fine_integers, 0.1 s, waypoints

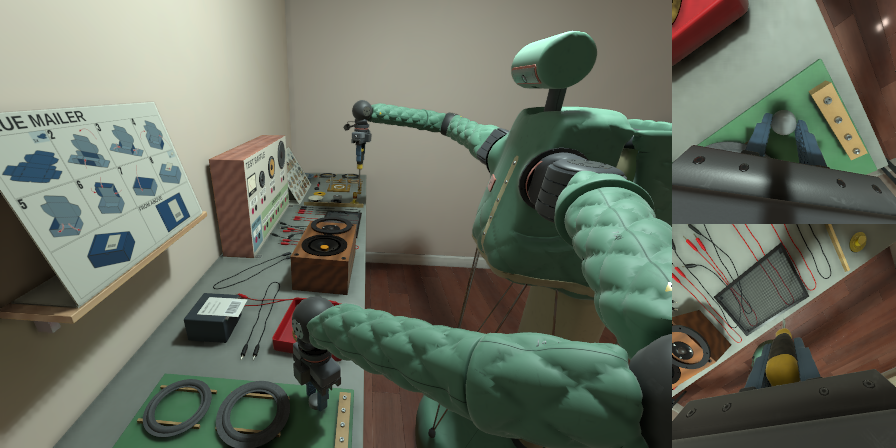R 590 -531 1138, 0 1 -100, -33 -94 -1, 29. L 600 479 827, 0 0 -100, -71 71 0, 33. Base. Camera 495 952 1443, 13 -91 -40, -99 -14 1
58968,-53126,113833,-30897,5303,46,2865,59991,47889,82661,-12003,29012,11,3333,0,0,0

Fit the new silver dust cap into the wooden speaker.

58989,-53066,113873,-30891,5303,43,1898,59975,47835,84959,-11999,29057,-4,2933,1,-3,-9
